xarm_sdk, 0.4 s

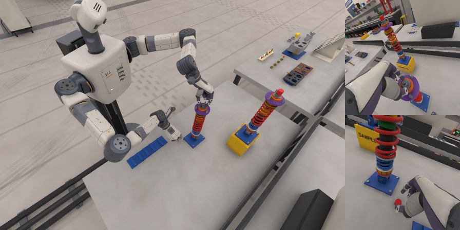R 517 34 56, 12 32 -94, 94 -34 0, 21, tips 15 22 124, 15 72 125, 6 43 74, -10 40 66, -21 39 60. L 609 102 370, 12 -23 -97, -89 -45 0, 10, tips 15 -30 124, 15 -66 125, 7 -43 74, -10 -40 66, -21 -39 60. Base. Camera 721 -455 987, -28 54 -80, 87 49 3
right.set_servo_cartesian([516.9, 34.0, 56.4, 179.7, -20.2, 70.0])
right.set_gripper_position(186)
right.move_thumb(15.1, 21.6, 124.4)
right.move_index(15.4, 72.0, 125.1)
right.move_middle(6.2, 43.2, 74.5)
right.move_ring(-10.1, 39.8, 66.4)
right.move_little(-21.5, 39.0, 59.7)
left.set_servo_cartesian([609.3, 102.2, 369.9, -179.8, -14.7, -63.2])
left.set_gripper_position(88)
left.move_thumb(15.2, -29.6, 124.5)
left.move_index(15.1, -65.7, 125.4)
left.move_middle(6.5, -43.3, 73.8)
left.move_ring(-9.7, -39.9, 66.0)
left.move_little(-21.4, -39.0, 59.6)
base.move(0.0, 0.0, 0.0)

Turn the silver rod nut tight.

right.set_servo_cartesian([517.0, 34.3, 56.2, 179.7, -20.1, 70.0])
right.set_gripper_position(190)
right.move_thumb(15.2, 20.7, 124.4)
right.move_index(15.2, 72.1, 125.0)
right.move_middle(6.1, 43.3, 74.6)
right.move_ring(-10.1, 39.9, 66.7)
right.move_little(-21.5, 39.0, 59.1)
left.set_servo_cartesian([609.9, 102.2, 368.8, -180.2, -15.1, -103.2])
left.set_gripper_position(0)
left.move_thumb(16.2, -43.6, 120.4)
left.move_index(17.1, -49.7, 121.4)
left.move_middle(6.6, -43.4, 68.5)
left.move_ring(-9.7, -39.9, 60.8)
left.move_little(-20.3, -40.0, 54.7)
